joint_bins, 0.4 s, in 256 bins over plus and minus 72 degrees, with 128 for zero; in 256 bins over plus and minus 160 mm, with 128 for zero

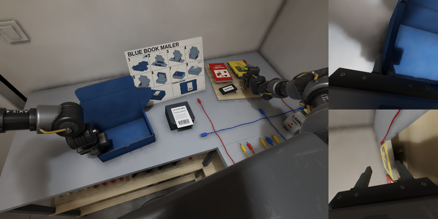R joints 60 61 -116 51 21 -25 26, 615 -776 76, 79 -52 -33, -33 10 -94, 67. L joints 85 16 -121 106 -60 -26 -1, 478 141 21, 22 1 -98, 3 -100 0, 9. Torso joints 783. Base. Camera 119 -28 670, 56 -23 -80, -37 -93 0

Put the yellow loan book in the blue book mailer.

128 128 128 128 128 128 128 1 128 128 128 128 128 128 128 0 128 128 128 128
